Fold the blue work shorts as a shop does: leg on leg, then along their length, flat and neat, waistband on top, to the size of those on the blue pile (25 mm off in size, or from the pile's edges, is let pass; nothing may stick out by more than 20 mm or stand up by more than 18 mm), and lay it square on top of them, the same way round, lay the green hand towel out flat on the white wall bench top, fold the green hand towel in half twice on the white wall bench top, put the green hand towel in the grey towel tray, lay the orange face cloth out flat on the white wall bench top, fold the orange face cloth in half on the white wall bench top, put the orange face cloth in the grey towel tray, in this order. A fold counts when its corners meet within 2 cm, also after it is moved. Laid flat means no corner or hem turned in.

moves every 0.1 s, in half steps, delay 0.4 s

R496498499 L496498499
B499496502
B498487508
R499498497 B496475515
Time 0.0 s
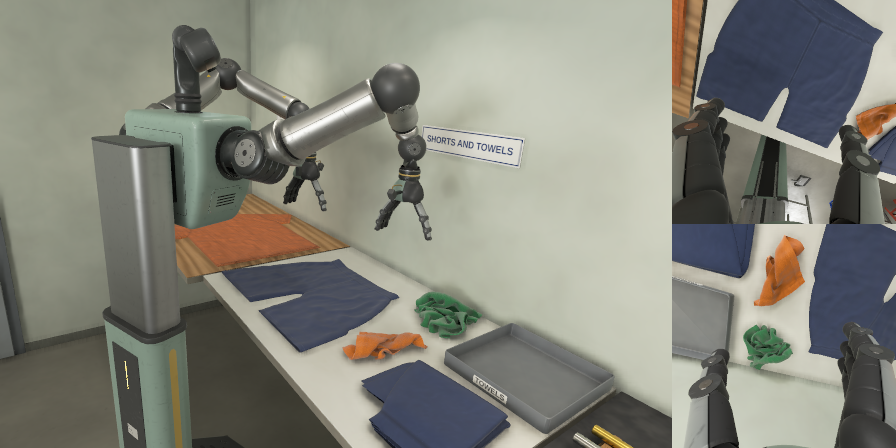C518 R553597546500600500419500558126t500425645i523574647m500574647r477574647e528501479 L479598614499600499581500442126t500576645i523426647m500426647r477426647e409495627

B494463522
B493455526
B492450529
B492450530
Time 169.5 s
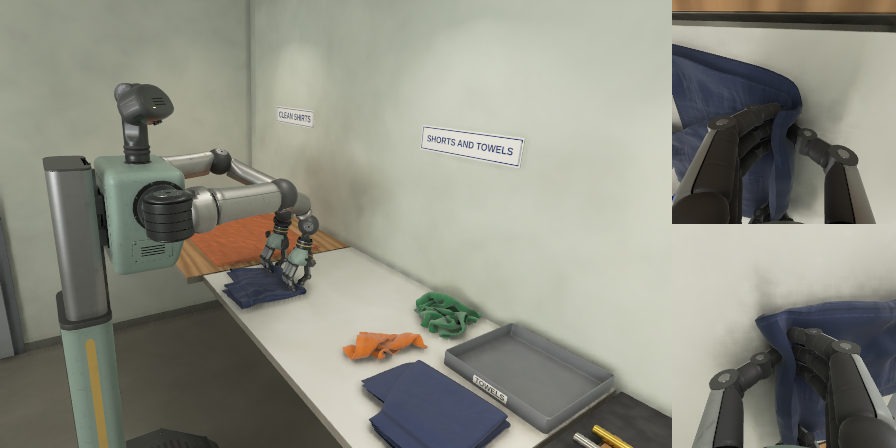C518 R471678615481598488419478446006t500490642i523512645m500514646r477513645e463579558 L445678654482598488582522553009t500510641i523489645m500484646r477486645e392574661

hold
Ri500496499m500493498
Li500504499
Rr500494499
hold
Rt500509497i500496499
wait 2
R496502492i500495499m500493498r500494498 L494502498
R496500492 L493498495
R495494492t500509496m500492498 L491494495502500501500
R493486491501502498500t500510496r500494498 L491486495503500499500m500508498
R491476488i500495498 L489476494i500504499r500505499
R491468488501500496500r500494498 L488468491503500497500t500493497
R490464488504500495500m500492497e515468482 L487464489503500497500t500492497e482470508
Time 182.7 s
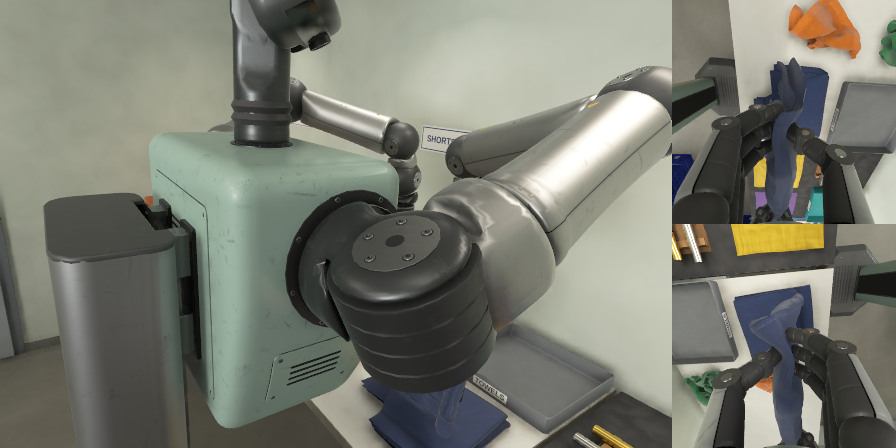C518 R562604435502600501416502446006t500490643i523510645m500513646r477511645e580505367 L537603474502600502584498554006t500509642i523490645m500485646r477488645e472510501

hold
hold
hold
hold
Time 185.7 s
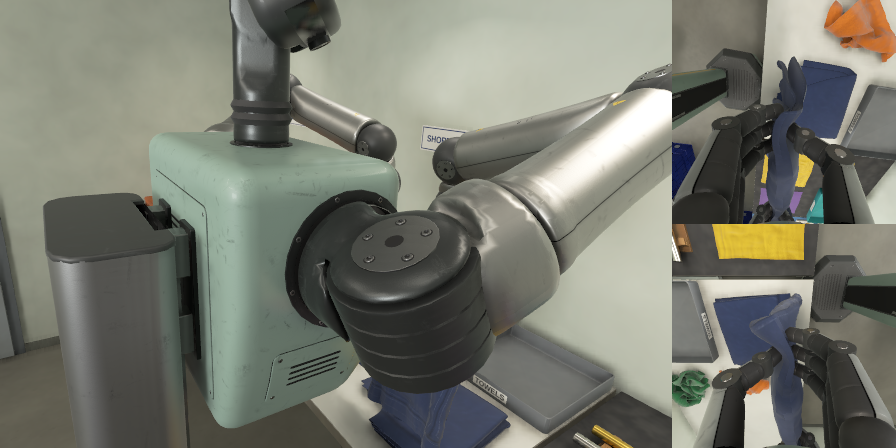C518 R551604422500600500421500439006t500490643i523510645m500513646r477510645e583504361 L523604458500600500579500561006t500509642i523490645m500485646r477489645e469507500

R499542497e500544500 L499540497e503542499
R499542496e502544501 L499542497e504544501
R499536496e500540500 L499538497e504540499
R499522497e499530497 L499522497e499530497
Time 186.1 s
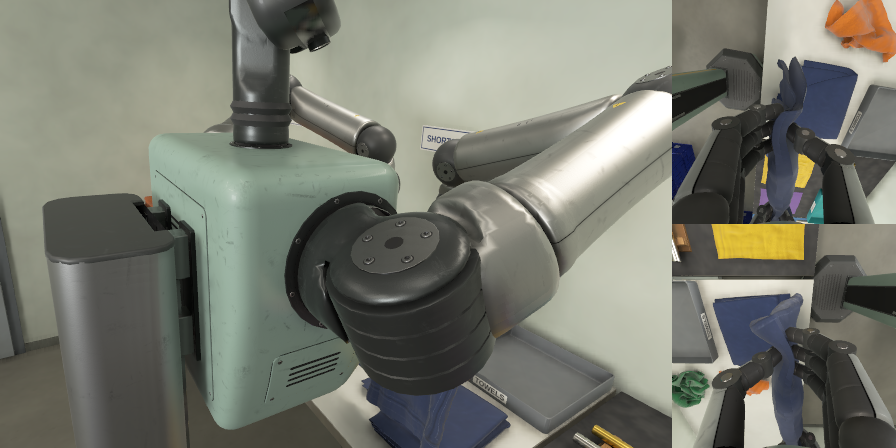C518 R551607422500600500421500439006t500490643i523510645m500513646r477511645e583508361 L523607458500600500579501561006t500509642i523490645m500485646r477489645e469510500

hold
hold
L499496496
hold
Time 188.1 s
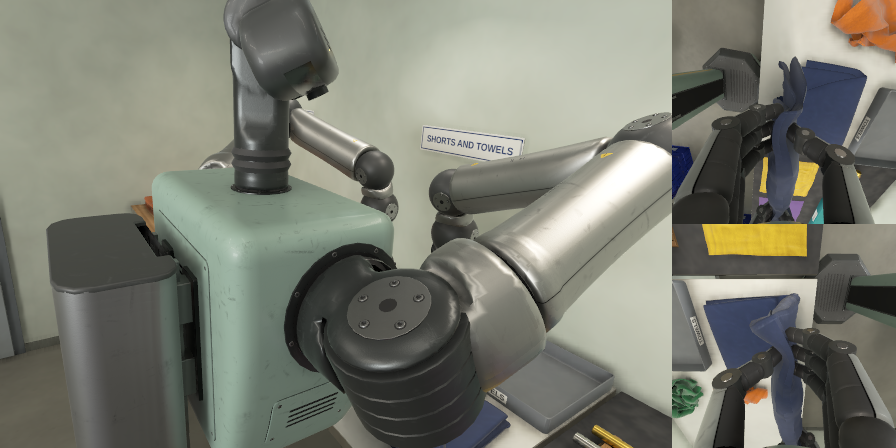C518 R551617422500600500421500439006t500490643i523510645m500513646r477510645e583517361 L523616458500600500579500561006t500509642i523490645m500485646r477489645e469519500

R505498481 L505498481 B502509501
R506498479 L506498479 B503510501
R507498475 L506498477 B503511501
R511498470 L510498472 B503513501
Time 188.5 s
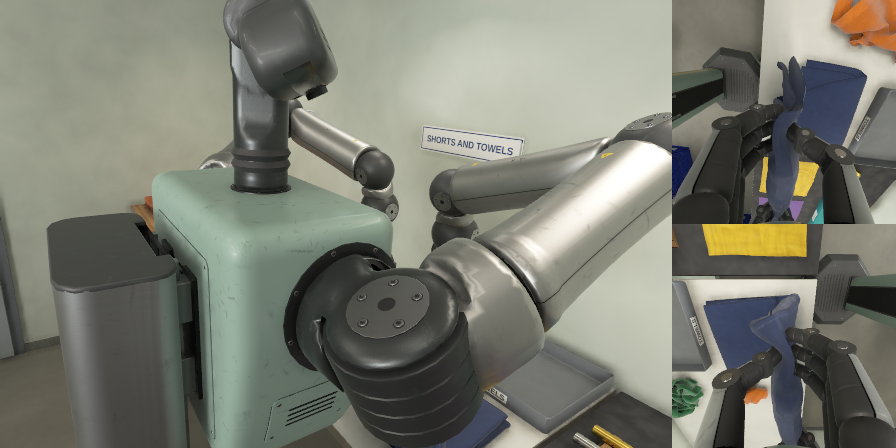C518 R551617421500600500421500439006t500490643i523510645m500513646r477510645e583517361 L523616457500600500579500562006t500509642i523490645m500485646r477489645e470518501

R509498469 L509498469501502498500 B503514502
R509498469 L510498467 B504515502
R508498467 L510498467 B504515502
R510498467 L511498470 B504515501
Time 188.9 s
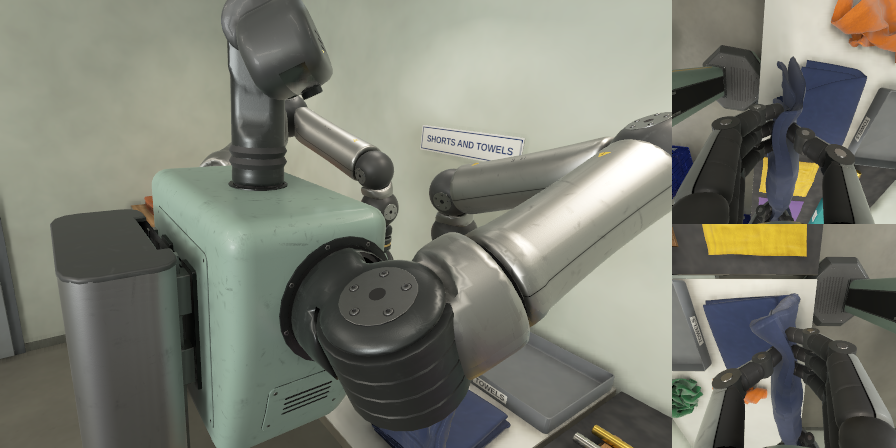C518 R551617422500600500421500439006t500490643i523510645m500513646r477510645e584517361 L523616458500600500579500562006t500509642i523490645m500485646r477489645e472518503

R510498467 L511498470 B503515501
R510498467499502502500 L510496467 B503515501
R509498469 L506496470 B503513502
R506498470e504496478 L508498473500502500500e525492484 B503512502
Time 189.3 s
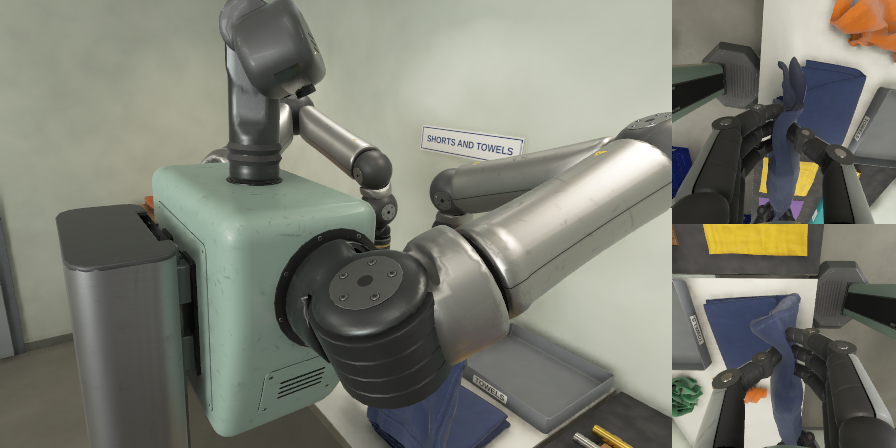C518 R551617422500600501421501438006t500490643i523510645m500513646r477510645e584517362 L523616458500600500579500561006t500509642i523490645m500485646r477489645e476517507

R506498477 L508498477 B503511501
R505498481 L506498479 B503509500
R504498484 L504498484 B502507501
R503498486 L502498488 B501505501
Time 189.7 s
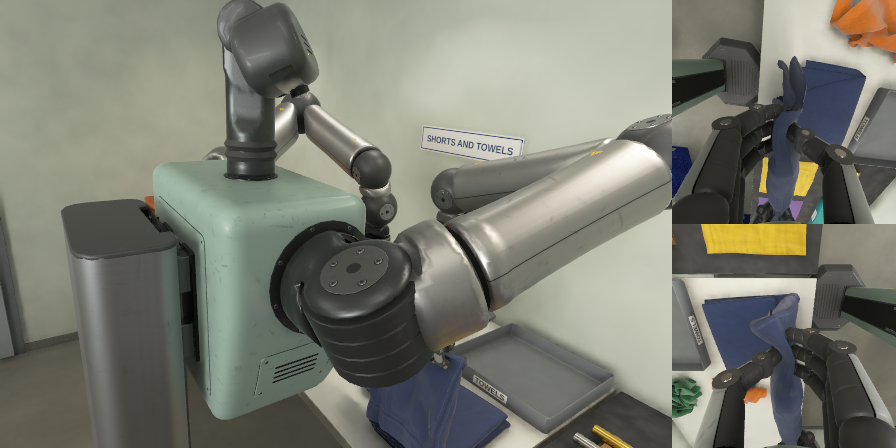C518 R551617422499600500421500439006t500490643i523510645m500513646r477510645e584516362 L522616458500600500579500562006t500509642i523490645m500485646r477489645e479516510

L501498492 B501503500
hold
hold
hold
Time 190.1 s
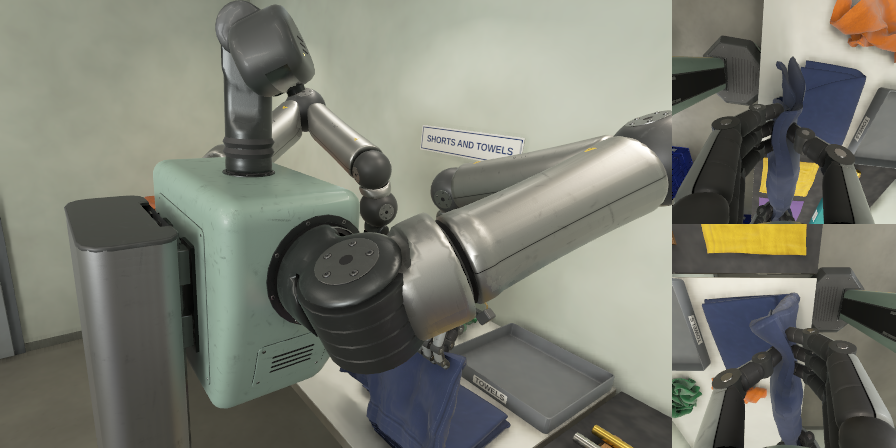C518 R551617422499600500421500439006t500490643i523510645m500513646r477510645e584516362 L523616458500600500579500561006t500509642i523490645m500485646r477489645e481515511

hold
hold
R498498499 L498498499
R500500500 L500500500
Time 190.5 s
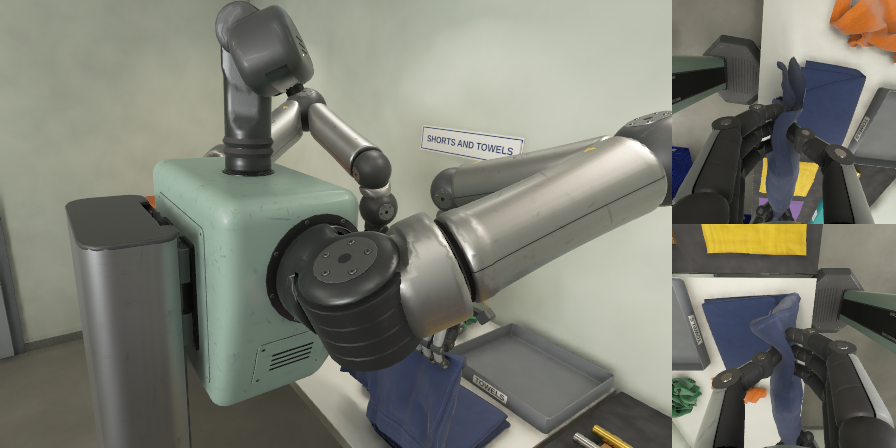C518 R551617422499600500421500438006t500490643i523510645m500513646r477510645e584516362 L523616458500600500579500561006t500509642i523490645m500485646r477489645e482515512

R504502501 L503502503
R505504504 L505504504
R509506505 L508506507
R510508508 L510508508
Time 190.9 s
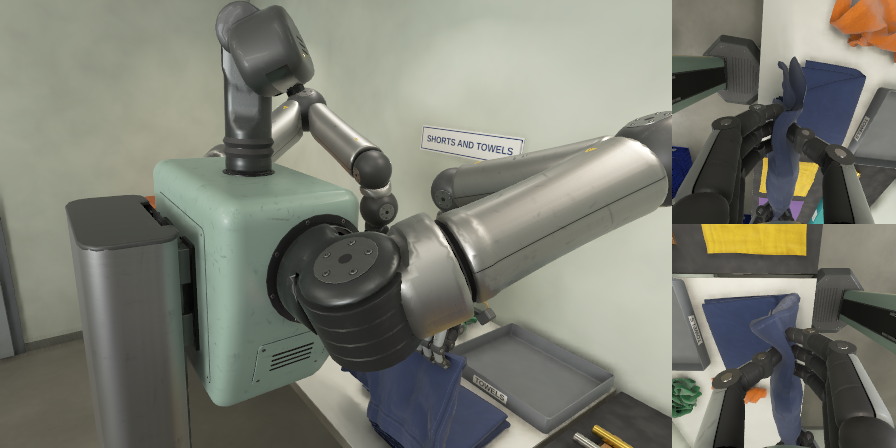C518 R551617422499600500421500438006t500490643i523510645m500513646r477510645e584516362 L523616458500600500579500561006t500509642i523490645m500485646r477489645e482515512

R514510509 L511510510
R513512511 L513512511500500500500
R515514512498500499500 L517514512499500502500
R517516512 L518516515
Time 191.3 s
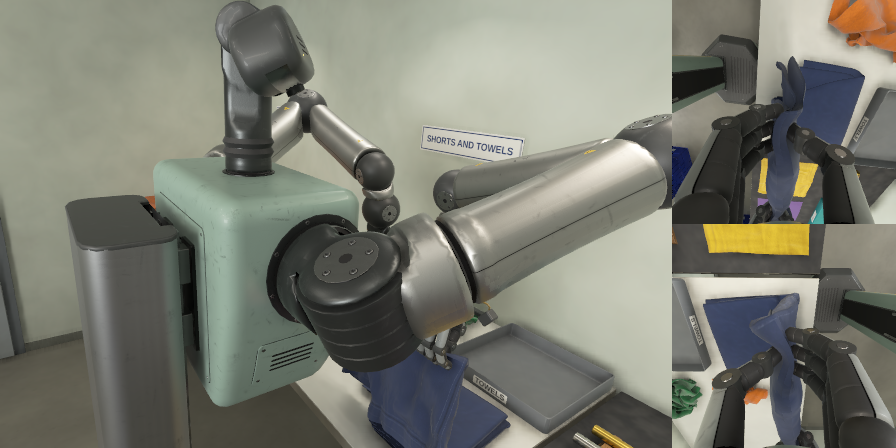C518 R553618423499600500421500438006t500490643i523510645m500513646r477510645e584517363 L525618459500600500579500561006t500509642i523490645m500485646r477489645e482516512

R519518513499500502500 L516518514
R517518512 L515518512498500499500
R517518512 L515518512
R517520512500500500500 L514518514499500502500
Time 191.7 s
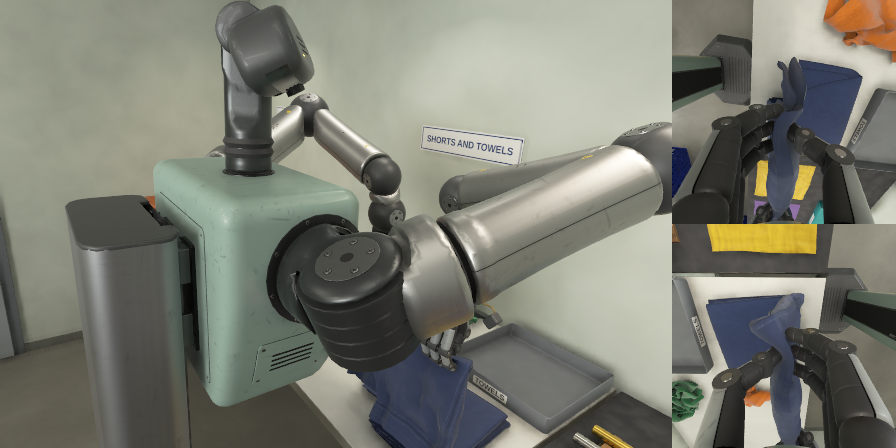C518 R557621426500600499421499438006t500490643i523510645m500513646r477510645e585520366 L529621462499600500579501561006t500509642i523490645m500485646r477489645e484519512

R515520512 L516518514
R515518512499500502500 L517520512
R515520512 L517520512498500499500
R515520512 L515518512
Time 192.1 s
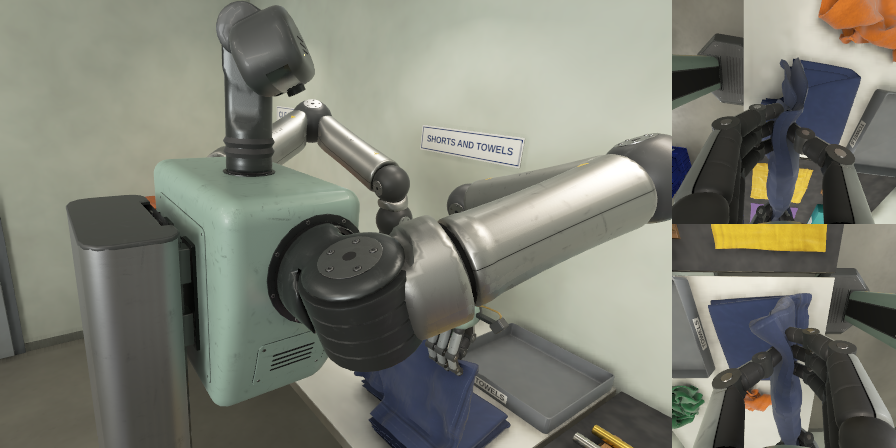C518 R561626430498600499421498438006t500490643i523510645m500513646r477510645e585524368 L532626466498600499579502561006t500509642i523490645m500485646r477489645e486523513

R517520512498500499500 L514520514499500502500
R517518512497500501500 L514520514
R515518512 L517518512e513508494
R515518512 L515518512500500500500
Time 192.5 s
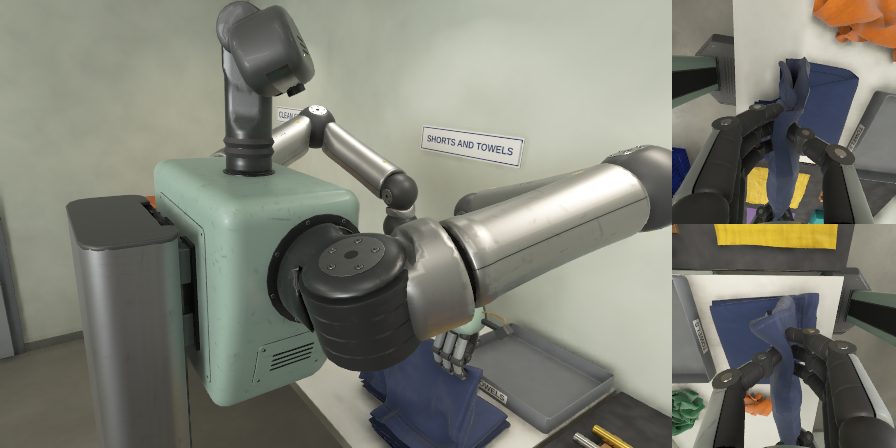C518 R564630432497600498421497438006t500490643i523510645m500513646r477510645e586526370 L536630468497600498579503561006t500509642i523490645m500485646r477489645e487525513

R516520510499500502500e496508518 L515518512
R517520511e498514516 L515520512497500501500
R517518512e498516518 L514520514
R515518512499502502500 L515520512
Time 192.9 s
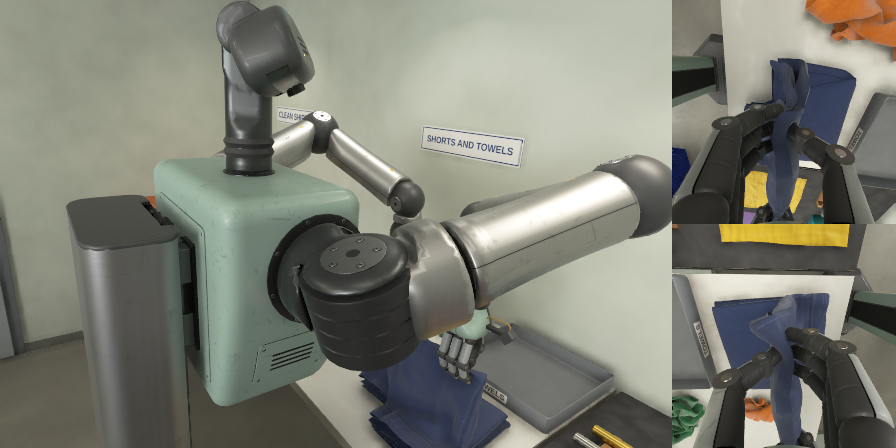C518 R568635435496600497421495438006t500490643i523510645m500513646r477510645e586529373 L540635471496600497579505561006t500509642i523490645m500485646r477489645e490528512

R513518511 L513518511499500502500
R512516509500500500500 L513514511
R511514506 L510512508
R509512505500500500500 L508512507
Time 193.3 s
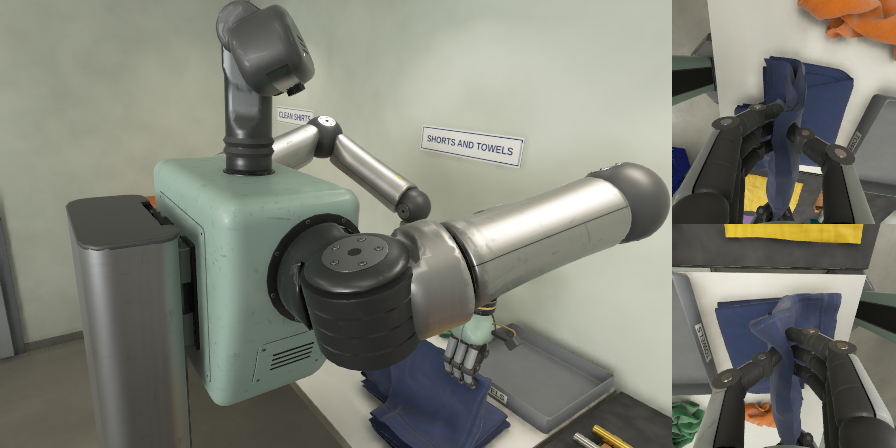C518 R572640438495600496421494438006t500490643i523510645m500513646r477510645e585532376 L544639474495600496579506561006t500509642i523490645m500485646r477489645e492531512

R507508505 L506508506
R505506504 L503506503
R502504501500500500500 L502504501
R500500500 L502502501
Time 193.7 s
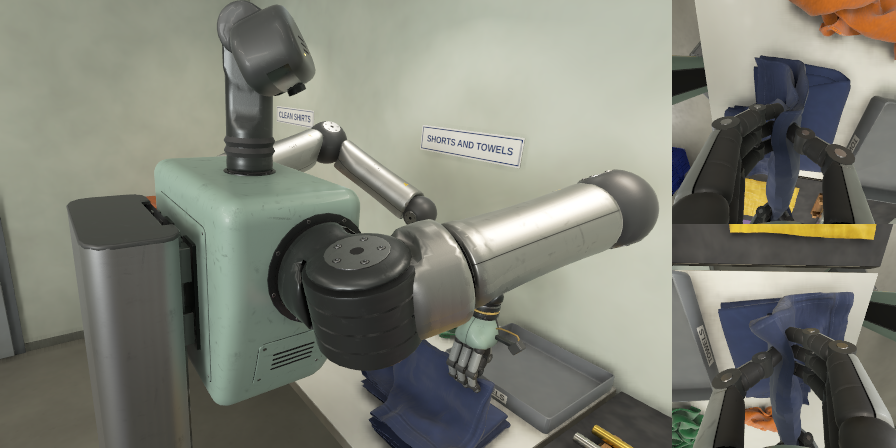C518 R575644441494600496421493439006t500490643i523510645m500513646r477510645e585535379 L547643477494600495579508561006t500509642i523490645m500485646r477489645e494533511

R500498500
hold
hold
hold
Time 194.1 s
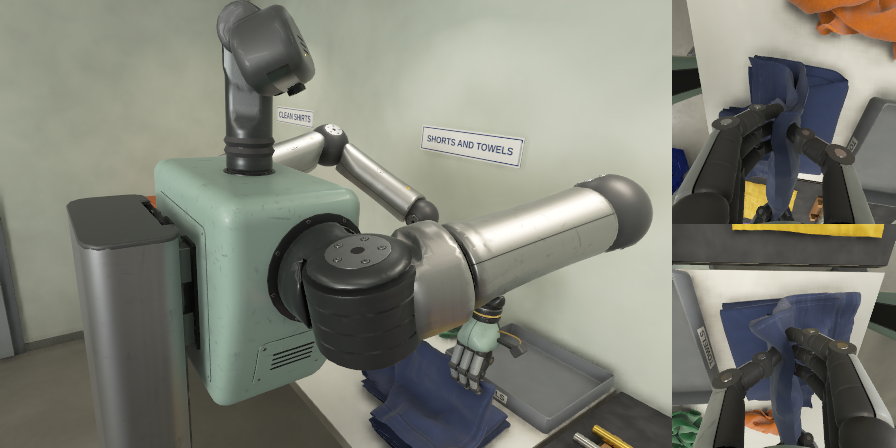C518 R577646442494600496421493439006t500490643i523510645m500513646r477510645e584536380 L548645478494600495579507561006t500509642i523490645m500485646r477489645e495535510

hold
L496498499
L496498501
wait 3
R501500498 L498500499499498502500
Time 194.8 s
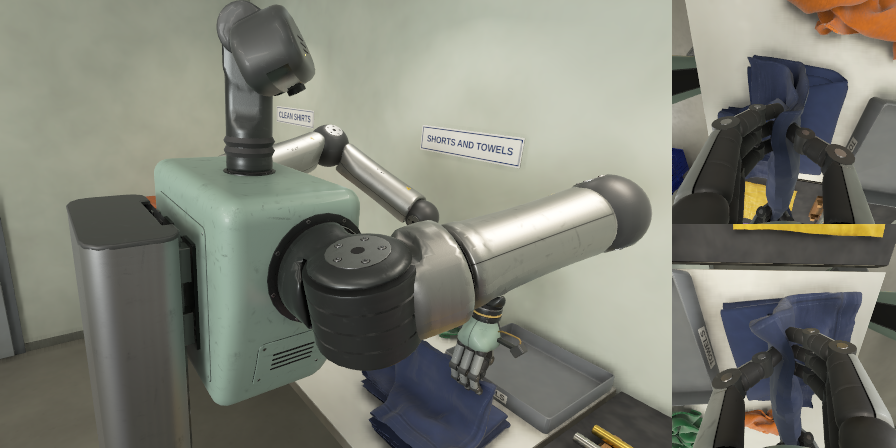C518 R577646442494600496421493439006t500490643i523510645m500513646r477510645e584536381 L548646478494600495579507561006t500509642i523490645m500485646r477489645e495535510

L500500500
R502504501497500501500 L503504503
R505506504 L505506504
R509510505 L508510507
R511514506499500502500 L510512508497500501500
